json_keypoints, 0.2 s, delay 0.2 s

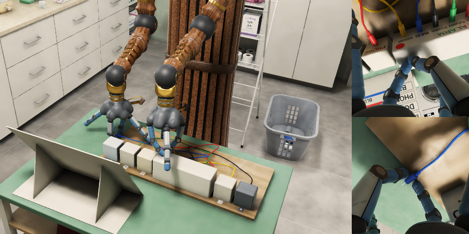R 512 -210 877, 1 -2 -100, 100 -5 1, 21, tips 0 -20 179, 146 0 157, -1 20 178, -146 0 158. L 671 49 974, 20 8 -98, -35 94 0, 0, tips 0 6 179, 129 0 171, 0 -8 179, -117 0 176. Camera 1743 361 1854, -81 -21 -55, -28 96 5
{"right": {"points": [511.7, -208.1, 997.4, 491.9, -208.9, 877.3, 532.9, -210.9, 877.6], "thumb": [0.0, -20.3, 178.8], "index": [146.2, -0.2, 157.5], "middle": [-1.2, 20.3, 178.4], "ring": [-145.8, 0.1, 157.8]}, "left": {"points": [646.9, 39.7, 1091.0, 667.5, 58.6, 973.9, 674.5, 39.9, 973.8], "thumb": [0.0, 6.5, 179.0], "index": [128.9, 0.2, 171.2], "middle": [-0.4, -7.6, 178.9], "ring": [-116.8, 0.4, 176.2]}}

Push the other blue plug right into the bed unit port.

{"right": {"points": [513.0, -207.6, 995.8, 497.2, -208.6, 875.7, 529.8, -210.0, 875.8], "thumb": [0.0, -15.3, 178.8], "index": [146.7, -0.3, 157.2], "middle": [-0.2, 16.7, 179.1], "ring": [-145.6, 0.1, 158.5]}, "left": {"points": [646.9, 41.4, 1078.3, 666.9, 59.8, 961.0, 673.9, 41.0, 961.0], "thumb": [0.0, -0.1, 175.6], "index": [129.8, 0.2, 170.8], "middle": [-0.3, 1.9, 173.8], "ring": [-117.2, 0.4, 176.0]}}
